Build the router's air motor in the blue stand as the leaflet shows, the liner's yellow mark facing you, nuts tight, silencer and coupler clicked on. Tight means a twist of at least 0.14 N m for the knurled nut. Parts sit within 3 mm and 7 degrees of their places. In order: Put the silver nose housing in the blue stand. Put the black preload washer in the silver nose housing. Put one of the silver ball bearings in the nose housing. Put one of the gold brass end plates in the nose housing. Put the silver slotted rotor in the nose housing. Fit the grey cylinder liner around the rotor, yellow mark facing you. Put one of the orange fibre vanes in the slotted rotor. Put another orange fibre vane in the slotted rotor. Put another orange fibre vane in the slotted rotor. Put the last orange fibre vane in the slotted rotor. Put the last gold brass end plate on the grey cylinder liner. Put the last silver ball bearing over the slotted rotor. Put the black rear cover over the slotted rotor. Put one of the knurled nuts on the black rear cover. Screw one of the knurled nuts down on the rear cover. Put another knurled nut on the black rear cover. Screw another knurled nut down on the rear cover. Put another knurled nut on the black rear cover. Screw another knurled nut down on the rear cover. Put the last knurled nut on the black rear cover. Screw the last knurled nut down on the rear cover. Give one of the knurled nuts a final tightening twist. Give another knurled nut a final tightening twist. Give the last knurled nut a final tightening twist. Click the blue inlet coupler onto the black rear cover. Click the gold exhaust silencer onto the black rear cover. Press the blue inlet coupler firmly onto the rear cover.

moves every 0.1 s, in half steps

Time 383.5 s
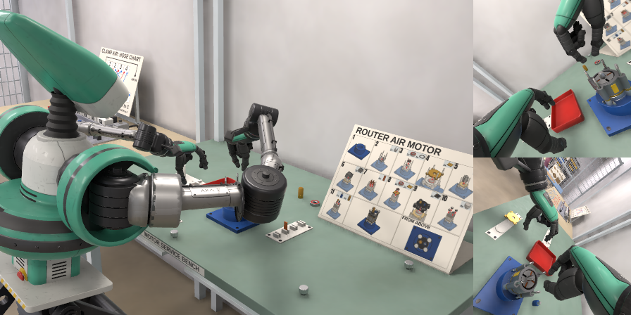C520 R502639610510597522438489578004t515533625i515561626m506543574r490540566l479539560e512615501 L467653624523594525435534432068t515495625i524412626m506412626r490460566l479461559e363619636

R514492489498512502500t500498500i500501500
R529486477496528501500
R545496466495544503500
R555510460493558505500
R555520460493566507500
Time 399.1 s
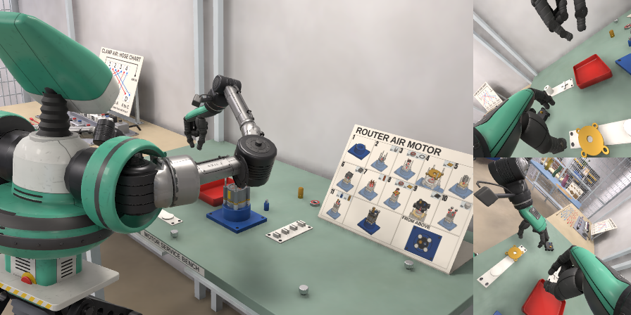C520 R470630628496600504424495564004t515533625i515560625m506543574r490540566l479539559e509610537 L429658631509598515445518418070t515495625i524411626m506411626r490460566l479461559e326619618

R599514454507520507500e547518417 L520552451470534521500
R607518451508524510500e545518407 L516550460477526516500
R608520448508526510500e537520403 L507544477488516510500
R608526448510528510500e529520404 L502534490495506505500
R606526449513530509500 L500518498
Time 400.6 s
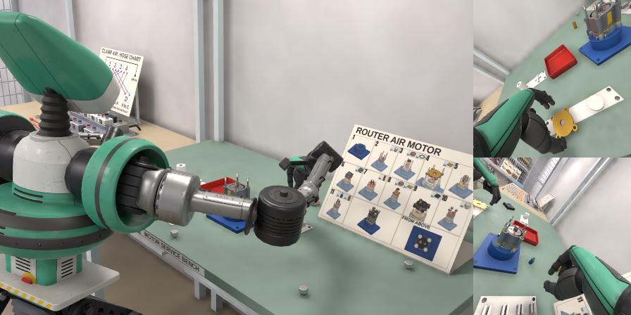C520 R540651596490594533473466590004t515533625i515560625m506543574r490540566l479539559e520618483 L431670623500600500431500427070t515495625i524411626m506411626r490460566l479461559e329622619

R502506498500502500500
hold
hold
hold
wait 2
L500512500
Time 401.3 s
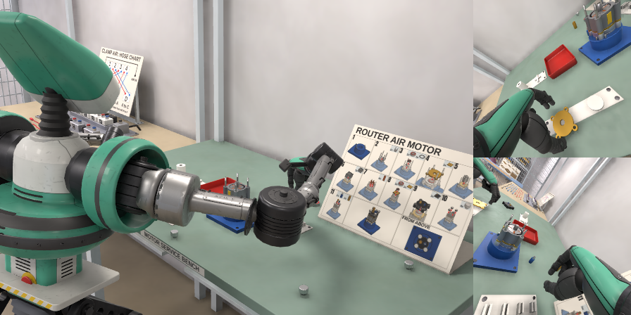C520 R540652596490594533473466590004t515533625i515560625m506543574r490540566l479539559e520618483 L431670623500600500431500427070t515495625i524411626m506411626r490460566l479461559e329622619

L502526500500502500500
L502532500
L500532502
L498530500
L500522500
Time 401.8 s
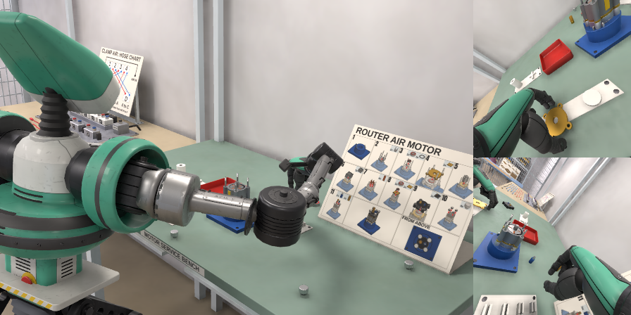C520 R540652596490594533473466590004t515533625i515560625m506543574r490540566l479539559e520618483 L432679623500600500431500428070t515495625i524411626m506411626r490460566l479461559e329625619

L500512500
hold
Lm500499500
Li500500499
Lt500498500m500503500
L498500500t500493500i500506500m500508500
Lt500489500i500511500m500511500
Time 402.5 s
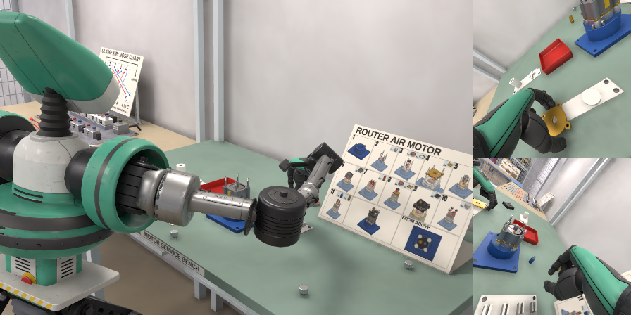C520 R540652596490594533473466590004t515533625i515560625m506543574r490540566l479539559e520618483 L432679623500600500431500428063t515492625i524414625m506416625r490460566l479461559e329626618

R500498500 L500498500t500499500i500502500m500501500
Lt500494500i499504500m500502500r500500499l500500499
Lt500489499i499505500m500504499r500500497l500500497
Lt501484498i499509499m500508498l501500497
Lm500506499r500500497
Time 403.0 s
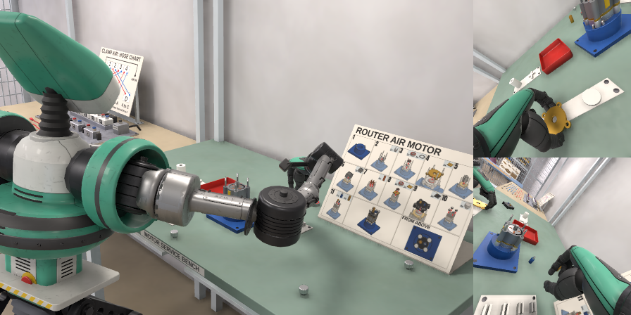C520 R540652596490594533473466590004t515533625i515560625m506543574r490540566l479539559e520618483 L432679623500600500431500428051t515486624i523420625m506420625r490460563l479461557e329626618

Lt501486498i500509499m500508499r500500497l501499498
Ll500500498
Lr500500497l500500498
Lr500500497l500500498
hold
Lr499499497l500499498
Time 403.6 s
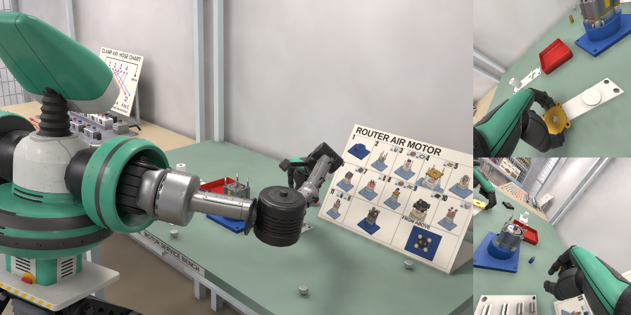C520 R540652596490594533473466590004t515533625i515560625m506543574r490540566l479539559e520618483 L432679623500600500431500428051t515486624i524420625m506421625r491460559l479460553e329626618

hold
L500486500
L500472500r500499499l500499499e499484504
L500464500e501482504
L498464498e499484504
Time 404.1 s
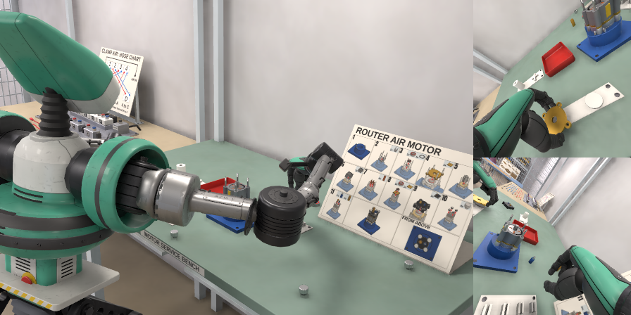C520 R540652596490594533473466590004t515533625i515560625m506543574r490540566l479539559e520618483 L432674623500600500431500428051t515486624i524420625m506421625r490459557l478459551e329623619

L498476498r500499499l500499499
hold
hold
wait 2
L506476499
L515452497
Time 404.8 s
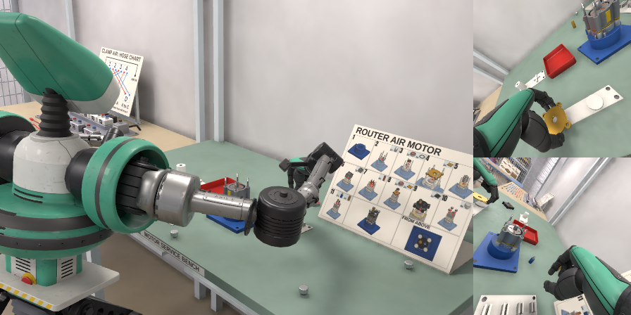C520 R540652596490594533473466590004t515533625i515560625m506543574r490540566l479539559e520618483 L432670623500600500431500428051t515486624i524420625m506421625r490458556l478458551e330622620

L541438490500502500500
L569434481
L594434475500504500500e604480520
L607440472500506500500e613474514
L612446471500506498500e618474502
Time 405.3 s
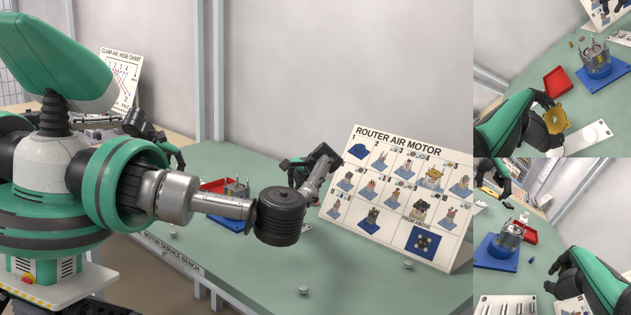C520 R540652596490594533473466590004t515533625i515560625m506543574r490540566l479539559e520618483 L452653618499600500429499430051t515486624i524420625m506421625r490458556l478458551e352616624

L614452471500504498500e616476492
L616456469500504498500e616474480
L616462469500506498500e612476471
L612468471e603478463
L603476473500504498500
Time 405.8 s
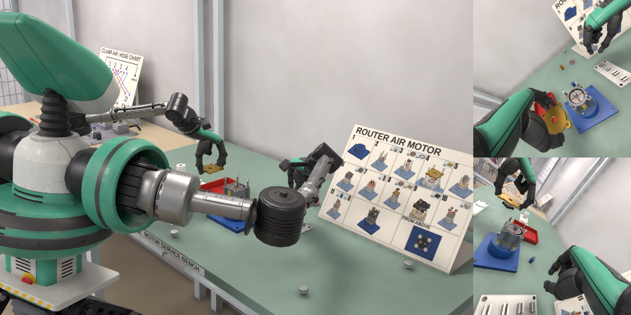C520 R540652596490594533473466590004t515533625i515560625m506543574r490540566l479539559e520618483 L483643610499600500426499433051t515486624i524420625m506421625r490458556l478458551e384609618

L588486478
L570498483
L542514492
L517526497e509498494
L504520501500500498500
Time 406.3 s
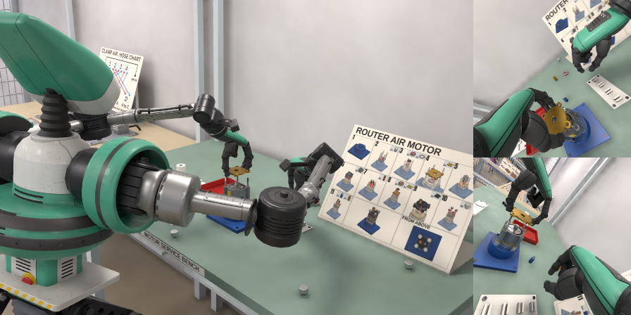C520 R540652596490594533473466590004t515533625i515560625m506543574r490540566l479539559e520618483 L499644606500600500425500434051t515486624i524420625m506421625r490458556l478458551e398608609

hold
hold
hold
hold
hold
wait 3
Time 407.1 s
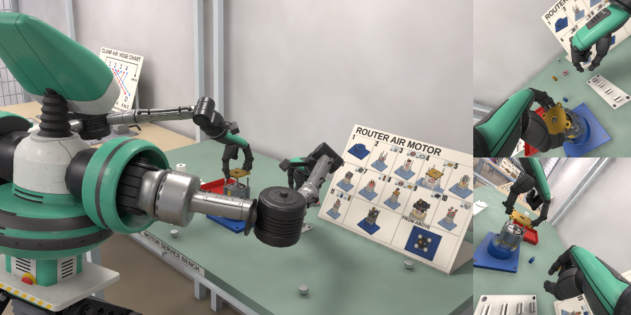C520 R540652596490594533473466590004t515533625i515560625m506543574r490540566l479539559e520618483 L499645606500600500425500434051t515486624i524420625m506421625r490458556l478458551e397608609

L498506502502504500500
L498512502504506501500
hold
hold
hold
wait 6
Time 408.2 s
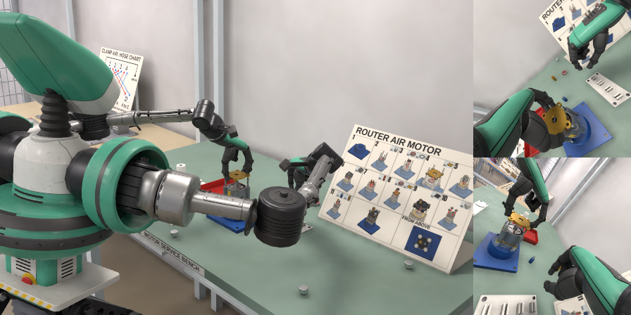C520 R540652596490594533473466590004t515533625i515560625m506543574r490540566l479539559e520618483 L499646606500600502423501436051t515486624i524420625m506421625r490458556l478458551e397608610

L500502500500500502500
L500504498
L500504498
L500504500
L498504500
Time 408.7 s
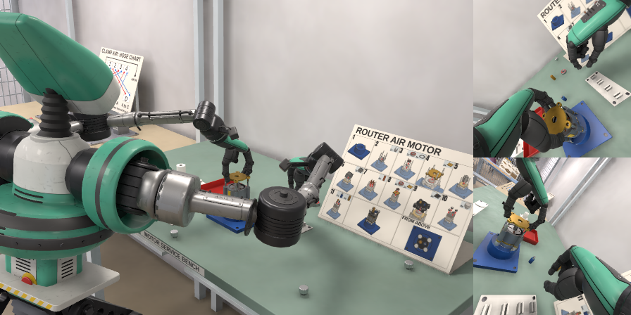C520 R540652596490594533473466590004t515533625i515560625m506543574r490540566l479539559e520618483 L499648606499600501423500436051t515486624i524420625m506421625r490458556l478458551e397609609

L498504500t502485498i498508499r500499500
hold
hold
hold
hold
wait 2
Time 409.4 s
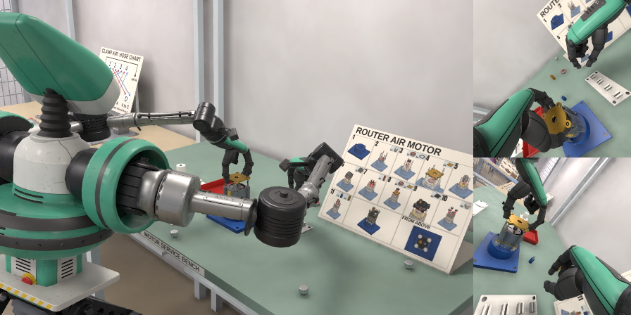C520 R540652596490594533473466590004t515533625i515560625m506543574r490540566l479539559e520618483 L499648606499600501423500436051t516486624i523420625m506421625r490457556l478458551e397609609

hold
Lt500486498
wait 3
L498506502
L498514502
L498516500
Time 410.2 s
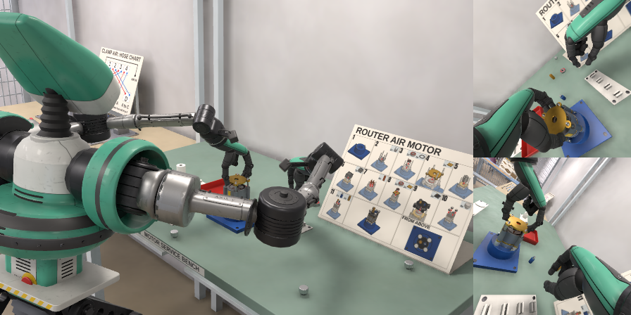C520 R540652596490594533473466590004t515533625i515560625m506543574r490540566l479539559e520618483 L499650606499600501423500436051t516486624i523420625m506421625r490457556l478458551e397610610

L498512500
L498508500
Lt499487499i500507500m500504500
L502500502t499491499i500505500m500501500
Lt499494499i500504500m500499500
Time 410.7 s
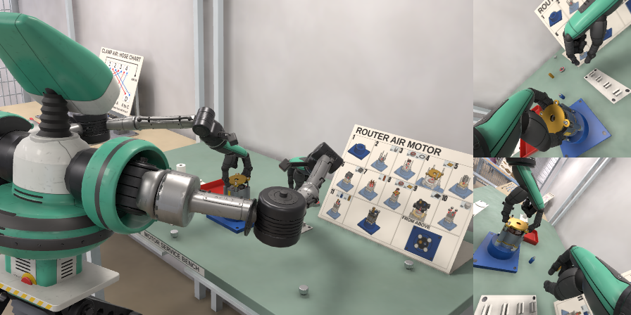C520 R540652596490594533473466590004t515533625i515560625m506543574r490540566l479539559e520618483 L499652606499600501423500436043t515483624i523424625m506427624r490457556l478458551e397611610

L502500502t500496500i500502500r500500501l501501501
L500510500t501497500i500501500m500498501r500501502l501501503
L500520500t501498500r500501504l501502504
Lm500499501r500501504
L500510500t500498500i501500500m500498501r500501504l500501503
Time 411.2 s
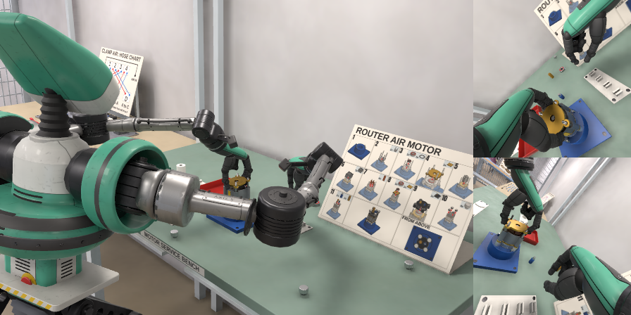C520 R540651596490594533473466590004t515533625i515560625m506543574r490540566l479539559e520618483 L499653606500600502423501436045t515485624i523424625m506426624r490459560l479460555e397612610

hold
L500510500498500502500t500498500i501499500r500501502l500500502
Lt500498500r500500502l500500502
L500504500
L500500500
Lt500499500r500500501
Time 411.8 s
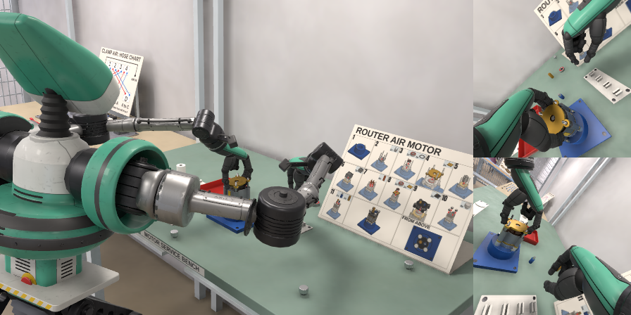C520 R540652596490594533473466590004t515533625i515560625m506543574r490540566l479539559e520619483 L499653606499600501423500436046t515485625i524424625m506426624r490459564l478460558e397612610

hold
Lm500497501
Ll501501501
Lm500498501l500500501
Lt500499500m500499500l500499500
L500500502t500501500l500499499
Lt500502500i500498500
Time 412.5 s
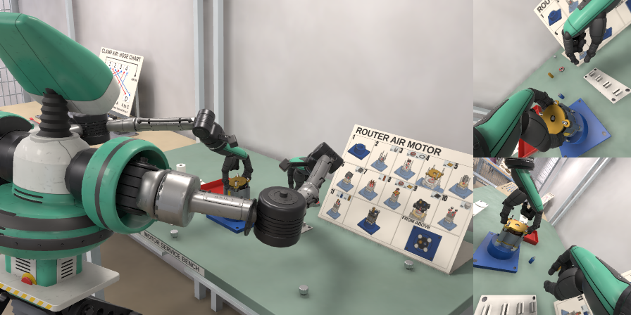C520 R540652596490594533473466590004t515533625i515560625m506543574r490540566l479539559e520618483 L499653606499600501423500436047t515486625i524423625m506426624r490459564l478460558e397612610

Lt500502500i500497500m500497500
Lt500503500i500496500m500496500
Lt500505500i500494500m500491501
Lt500507500i500492500m500486501r500500501l500501501
Lt500505500m500488501
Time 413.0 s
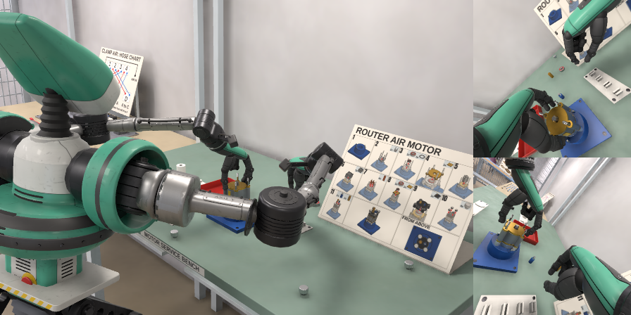C520 R540652596490594533473466590004t515533625i515560625m506543574r490540566l479539559e520618483 L499653606499600501423500436063t515492625i524415625m506414625r490459565l479460558e397612610

Lm500495500
Ll500500501
Lm500502500
Lr500501501
L500498498
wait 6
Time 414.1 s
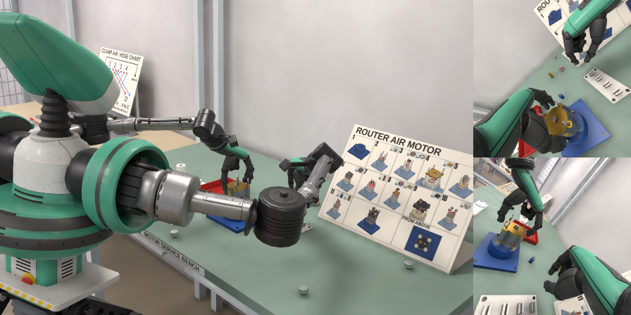C520 R540652596490594533473466590004t515533625i515560625m506543574r490540566l479539559e520618483 L499653606499600501423500436067t515494625i524413625m506413625r491460566l478461559e397612610

L498486500
L498472500
L500460500e500476498
L500452500e500472498
L500452500e500474498
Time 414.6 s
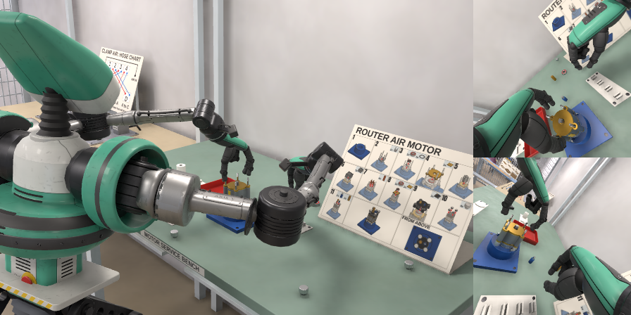C520 R540651596490594533473466590004t515533625i515560625m506543574r490540566l479539559e520618483 L499645606499600501423500436067t515494625i524413625m506413625r491460566l478461559e397607609

L498464498e505474497
L500478500e500480498
hold
L500500500
hold
hold
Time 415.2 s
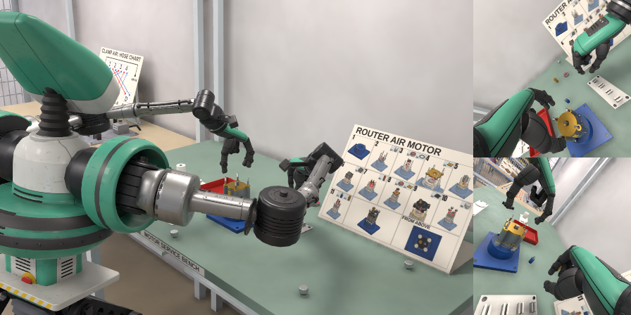C520 R540652596490594533473466590004t515533625i515560625m506543574r490540566l479539559e520618483 L499640606499600501423500436067t515494625i524413625m506413625r491460566l478461559e397604609

L500484500e498480500
L500468500e496462497
L498462500e497458495
L498466498e497460493
L500480500e499476496
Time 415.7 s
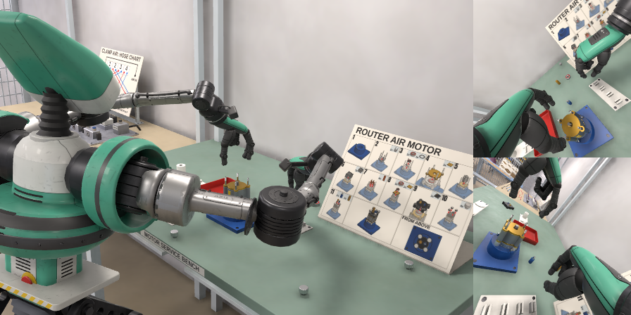C520 R540651596490594533473466590004t515533625i515560625m506543574r490540566l479539559e520618483 L499633606499600501423500436067t515494625i524413625m506413625r491460566l478461559e397595608

L500494500
hold
hold
hold
B505498491
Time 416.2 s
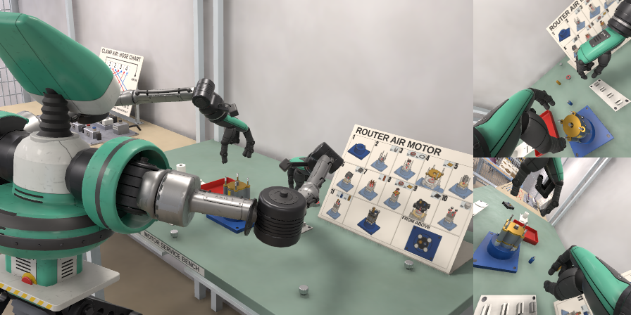C520 R540652596490594533473466590004t515533625i515560625m506543574r490540566l479539559e520618483 L499633606499600501423500436067t515494625i524413625m506413625r491460566l478461559e397594608

B513495476
B520492462
B526490451
B530488443
B530487442
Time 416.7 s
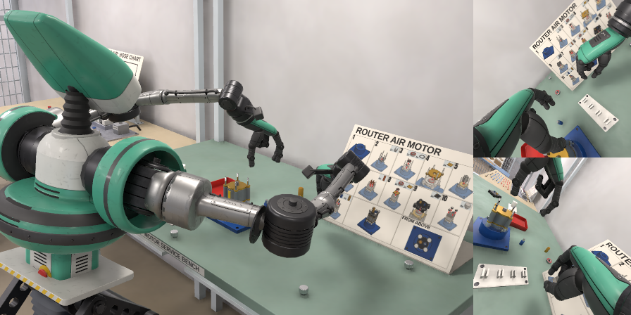C520 R561652581495594534487466593004t515533625i515560625m506543574r490540566l479539559e524618472 L522633597499600501414500449067t515494625i524413625m506413625r491460566l478461559e421595614

B527488447
B522491456
B516494469
B508497485
hold
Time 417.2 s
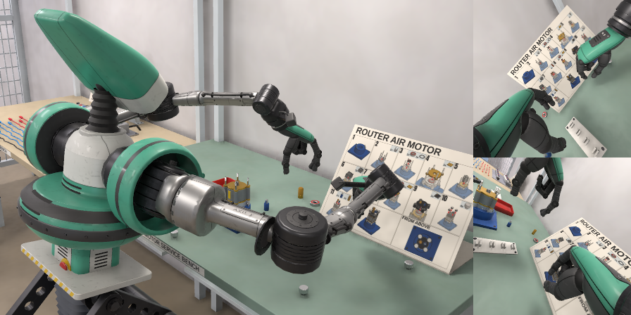C520 R579652563500594534501466594004t515533625i515560625m506543574r490540566l479539559e526618461 L542633584499600501408499461067t515494625i524413625m506413625r491460566l478461559e444594615

hold
hold
hold
hold
hold
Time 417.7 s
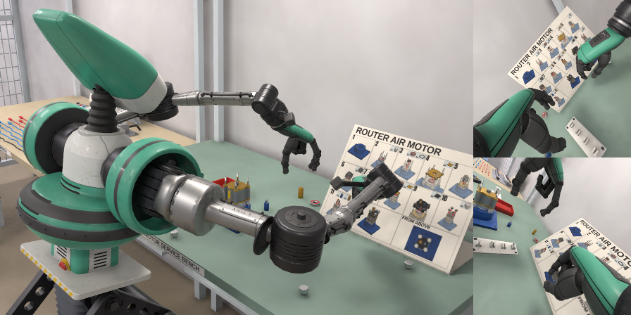C520 R578652563500594534501466594004t515533625i515560625m506543574r490540566l479539559e526618461 L542633584499600501408500461067t515494625i524413625m506413625r491460566l478461559e444594616

hold
hold
hold
hold
Rt500496500i500506501m500500503
Rt500483502i500519503m499502518
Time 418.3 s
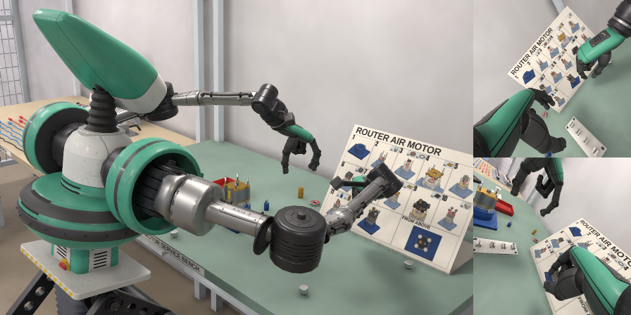C520 R578652563500594534500466594005t515533625i515561626m506543575r490540566l479539559e526618461 L542633585499600501408500461067t515494625i524413625m506413625r491460566l478461559e444594616

Rt500468501i503531502m498521540
Rt500462499i505534499m498554546
Rt500470496i505526496m500554531
Ri506515496m502539511
Rm502519500
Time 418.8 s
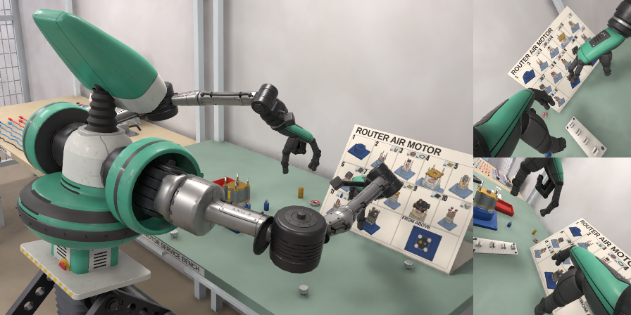C520 R578652563500594534500466594094t515490624i521601626m505597626r490540566l479539559e526618461 L542633585499600501408500461067t515494625i524413625m506413625r491460566l478461559e444594616

hold
hold
hold
hold
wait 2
R485492493498502500500t500511502i500497500m500494500 L484492517500504498500
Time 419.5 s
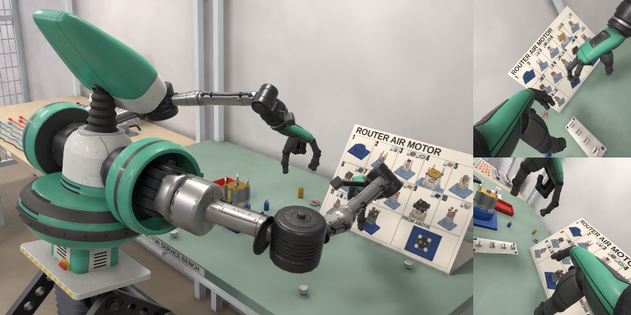C520 R578652563500594534501466594096t515488623i523601626m506606625r490540566l479539559e526618461 L541633585499600501408500462067t515494625i524413625m506413625r491460566l478461559e444594616

R468486488t500517502i500492500m500489500 L468488537501510496500
R451480501496506499500t500516501i500492499m500488500 L452494560502516492500
R443478522494508501500t500512500m500488500 L438506578504522491500
R443482552492510500500t500511500i500494499m500488500 L427516592502532488500e391528591
R449486576490512500500i500489500m500488500 L422524599501538486500e371536585
